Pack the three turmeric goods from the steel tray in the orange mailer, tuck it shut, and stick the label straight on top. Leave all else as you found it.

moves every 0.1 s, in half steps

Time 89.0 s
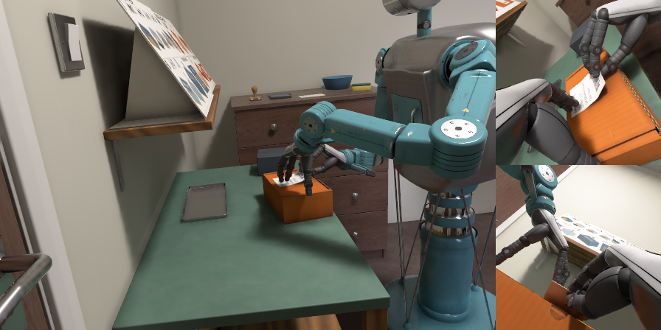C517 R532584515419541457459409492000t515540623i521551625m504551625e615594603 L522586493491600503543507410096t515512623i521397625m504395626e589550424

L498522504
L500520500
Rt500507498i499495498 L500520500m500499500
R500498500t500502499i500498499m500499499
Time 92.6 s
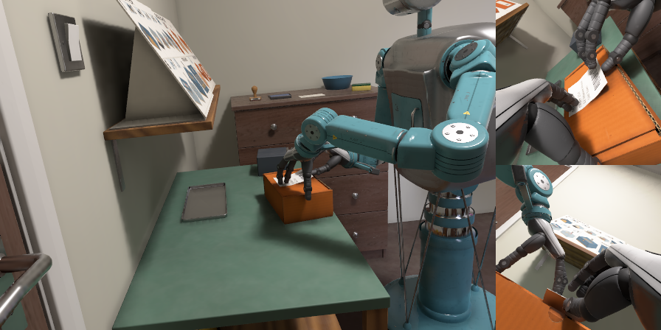C517 R535583516419541457459409492011t515534624i521560625m504561625e617594603 L521588493489599506543510410096t515512623i522395624m504393625e590551424

hold
R500500500 Lm500509502
R502500500
R506500502
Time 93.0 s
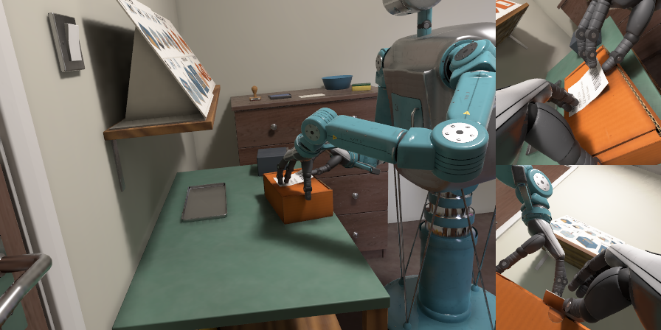C517 R535583516419541457459409492012t515533624i521560625m504561625e617594604 L521588494489599506543510410096t515512623i522395624m504393625e590551424

R510500501
R512498501 L502508496m500509502
R512498503 L502494496m500510502
R508496504502502498500 L505486488
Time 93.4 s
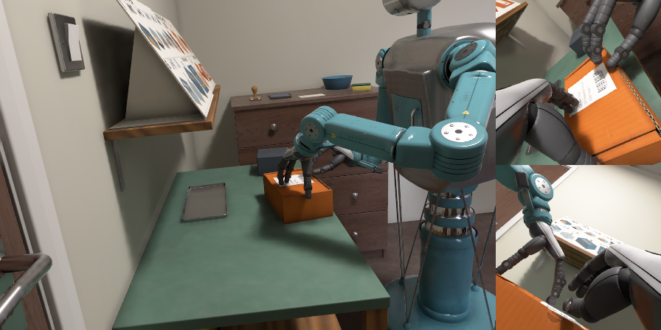C517 R538583517419541457459409491012t515533624i521560625m504561625e619594604 L522587493490599504543508410096t515512623i522395624m504400626e590551424

R502494500508504494500 L512484473m501506501
R496492496513508487500 L518486461m500496499
R492490494517512483500 L521496453m500493499
R490488495519512483500 L519504457m500493498
